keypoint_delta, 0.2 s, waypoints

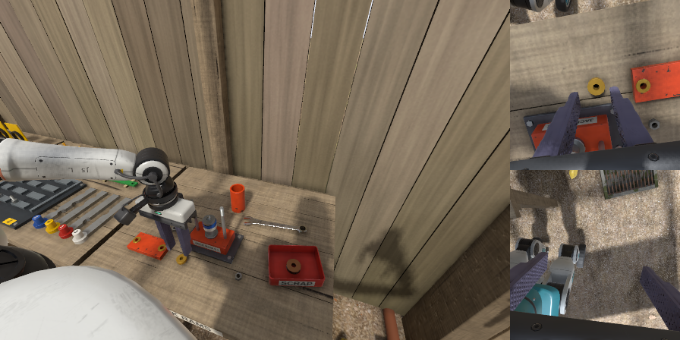R 354 184 -83, 0 100 0, 77 0 -64, 128. L -205 482 343, 0 100 -1, -94 0 34, 42. Base. Camera 546, 0 56 83, 100 0 0

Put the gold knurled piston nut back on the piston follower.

R500500500 L498516498499500496501500504 B499500500
